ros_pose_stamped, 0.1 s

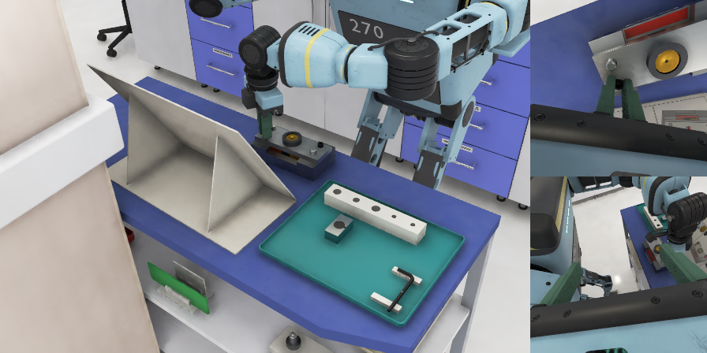R 261 -233 350, 8 88 -46, 100 -8 3, 110. L 451 -92 66, 1 -1 -100, 45 89 -1, 11. Base. Camera 1271 663 839, -57 -53 -63, -65 76 -6
right_pose: {position: {x: 0.2612, y: -0.2332, z: 0.3496}, orientation: {x: -0.624, y: -0.584, z: -0.389, w: 0.343}}
right_gripper: {position: 0.1100}
left_pose: {position: {x: 0.4510, y: -0.0920, z: 0.0659}, orientation: {x: 0.234, y: 0.972, z: -0.006, w: 0.005}}
left_gripper: {position: 0.0114}
base: {forward: 0.0000, left: 0.0000, turn_left: 0.000}

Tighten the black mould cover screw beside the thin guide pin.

right_pose: {position: {x: 0.2615, y: -0.2331, z: 0.3496}, orientation: {x: -0.624, y: -0.584, z: -0.388, w: 0.343}}
left_pose: {position: {x: 0.4521, y: -0.0913, z: 0.0659}, orientation: {x: 0.447, y: 0.895, z: -0.002, w: 0.008}}
left_gripper: {position: 0.0254}
base: {forward: 0.0001, left: -0.0001, turn_left: 0.000}
